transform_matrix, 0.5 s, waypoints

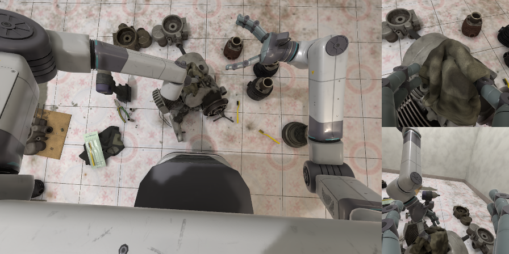R 654 -120 618, 19 98 -7, 96 -17 23, 126, tips 0 -75 146, 12 74 147, -12 74 147. L 674 52 357, 63 -21 -75, -31 -95 1, 75, tips 0 47 146, 12 -46 147, -12 -45 147. Camera 332 3 1055, 9 3 -100, 4 -100 -3
right matrix: -0.218 0.958 0.186 0.654 0.110 -0.165 0.980 -0.120 0.970 0.235 -0.070 0.618; gripper: 0.126; thumb: 0.000 -0.075 0.146; index: 0.012 0.074 0.147; middle: -0.012 0.074 0.147
left matrix: 0.711 -0.311 0.631 0.674 -0.229 -0.950 -0.211 0.052 0.665 0.006 -0.746 0.357; gripper: 0.075; thumb: 0.000 0.047 0.146; index: 0.012 -0.046 0.147; middle: -0.012 -0.045 0.147

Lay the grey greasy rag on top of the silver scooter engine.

right matrix: -0.217 0.958 0.185 0.654 0.111 -0.164 0.980 -0.119 0.970 0.233 -0.071 0.618
left matrix: 0.709 -0.315 0.631 0.674 -0.231 -0.949 -0.214 0.051 0.666 0.006 -0.746 0.358; gripper: 0.089; thumb: 0.000 0.054 0.145; index: 0.012 -0.052 0.147; middle: -0.012 -0.053 0.147
